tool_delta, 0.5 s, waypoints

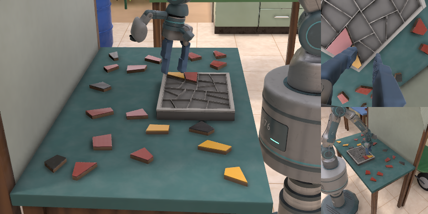R 7 527 1314, -18 98 -8, -90 -20 -39, 45. Base. Camera 604, -1 45 89, 100 2 0

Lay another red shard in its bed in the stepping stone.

R545653532498519411500 B500500500
